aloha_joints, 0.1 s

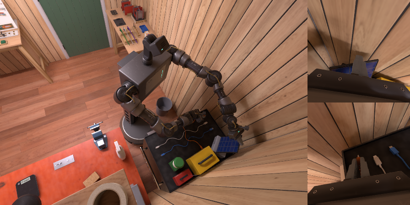R joints 63 -4 -98 70 -13 -26 -101, 577 221 49, 46 68 -57, 83 -56 0, 11. L joints 93 5 -110 45 -26 -15 -60, 879 85 261, 84 -18 -51, -20 -98 0, 0. Torso joints 920. Base. Camera 470 -560 1280, -23 42 -88, 77 63 9
[1.622, 0.094, -1.928, 0.791, -0.462, -0.268, -1.049, 0.00, 1.102, -0.073, -1.714, 1.213, -0.233, -0.455, -1.758, 0.10, 0.920, 0.000, 0.000, 0.000]

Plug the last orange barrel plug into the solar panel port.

[1.607, 0.087, -1.932, 0.773, -0.447, -0.264, -1.056, 0.00, 1.127, -0.036, -1.641, 1.335, -0.302, -0.656, -1.645, 0.00, 0.920, 0.000, 0.000, 0.000]
